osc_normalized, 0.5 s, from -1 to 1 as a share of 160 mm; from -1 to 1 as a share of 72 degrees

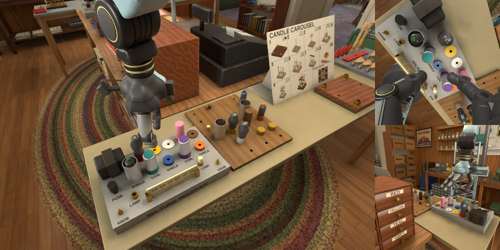R 702 -17 186, 1 -2 -100, 52 -85 2, 39, tips 0 -33 176, 30 124 157, 0 30 178, -30 124 158. Camera 398 239 560, 44 -59 -68, -82 -58 -3

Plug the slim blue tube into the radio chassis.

[-0.110, -0.630, -0.054, 0.008, -0.001, 0.071, 0.52, 0.000, 0.022, -0.001, 0.000, -0.002, 0.007, 0.000, -0.006, 0.001, 0.000, 0.002, -0.004]
